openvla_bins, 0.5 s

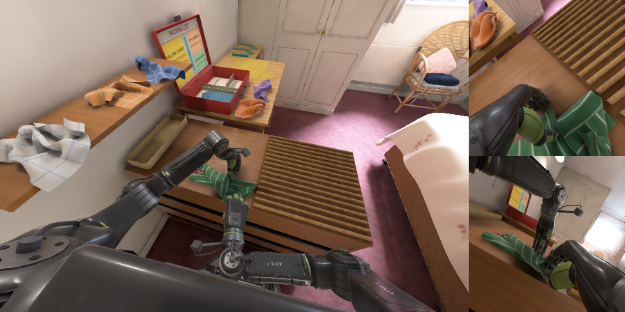R -17 181 606, -8 0 100, 20 -98 1, 0, tips 15 47 121, 21 58 126, 4 54 124, -13 51 122, -27 53 109. L -2 77 709, 1 87 50, -42 46 -79, 51, tips 15 -14 124, 21 -80 125, 4 -80 125, -13 -80 122, -28 -83 109. Base. Head 12 50. Camera 1309, 0 -64 -77

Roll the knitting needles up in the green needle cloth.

128 128 128 128 128 128 0 128 128 128 128 128 128 128 128 128 128 128 128 128 128 128 128 129 128 123 126 128 116 128 124 128 128 130 128 128 130 128 128 132 128 128 132 128 128 128 128 128 128
